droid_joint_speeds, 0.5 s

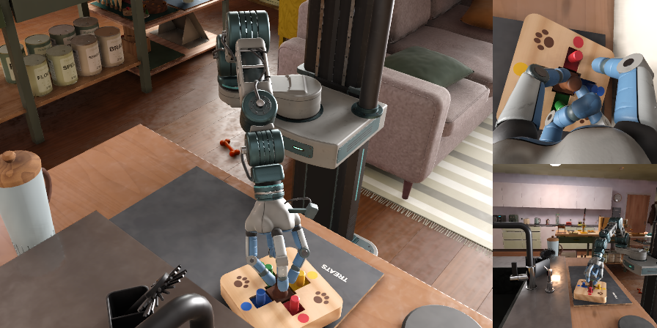R joints 51 -97 47 78 -3 22 91, 576 328 873, 34 43 -83, 74 -67 -5, 19, tips 0 -23 159, 48 0 158, 0 15 157, 23 0 98. Torso joints 560. Camera 1205 759 1712, -62 -51 -59, -64 77 0

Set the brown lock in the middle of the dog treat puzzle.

[0.00, 0.00, 0.00, 0.00, 0.00, 0.00, 0.00, 0.75, 0.000, -0.031, 0.000, 0.000, 0.000, 0.000, 0.000, 0.037, 0.005, 0.000, 0.000, 0.000, 0.000]
